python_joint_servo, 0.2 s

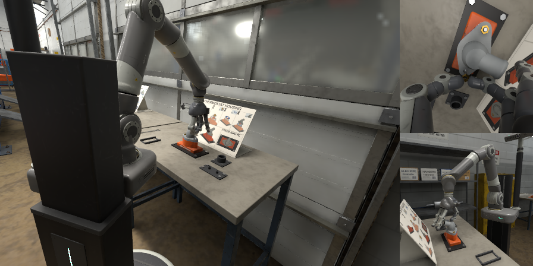R joints 11 14 -9 115 -14 60 -26, 495 -155 116, 0 -1 -100, 98 -20 0, 6, tips 0 -17 158, 30 100 174, 0 12 159, -30 103 174. Torso joints 715. Base. Camera -426 -398 435, 92 22 -31, 26 -96 8
arm.servo_j([0.195, 0.237, -0.160, 2.010, -0.243, 1.045, -0.457])
arm.gripper.move(0.006)
arm.move_thumb(0.000, -0.017, 0.158)
arm.move_index(0.030, 0.100, 0.174)
arm.move_middle(0.000, 0.012, 0.159)
arm.move_ring(-0.030, 0.103, 0.174)
torso.move(0.715)
base.move(0.000, 0.000, 0.000)

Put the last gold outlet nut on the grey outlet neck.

arm.servo_j([0.203, 0.259, -0.158, 2.009, -0.224, 1.032, -0.466])
arm.gripper.move(0.000)
arm.move_thumb(0.000, -0.013, 0.156)
arm.move_index(0.030, 0.100, 0.175)
arm.move_middle(0.000, 0.007, 0.157)
arm.move_ring(-0.030, 0.108, 0.170)
